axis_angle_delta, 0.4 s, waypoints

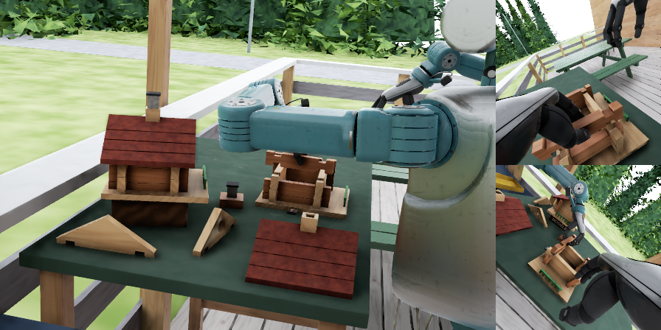R 450 -170 223, 0 0 -100, 70 71 0, 61, tips 15 9 125, 21 85 126, 4 84 125. L 540 59 134, -27 -26 -93, -66 75 -2, 13, tips 15 -33 124, 21 -61 125, 4 -62 125. Base. Camera -517 1024 497, 77 -58 -27, -58 -81 8

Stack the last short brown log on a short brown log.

right position: 0.0 0.0 0.0; gripper: 6.1; thumb: 0.0 0.0 0.0; index: 0.0 0.0 0.0; middle: 0.0 0.0 0.0
left position: 0.1 -0.1 -1.2; gripper: 0.0; thumb: 0.1 -1.1 -0.3; index: 0.0 0.8 -0.2; middle: 0.0 0.5 -0.2
base: 0.0 0.0 0.0
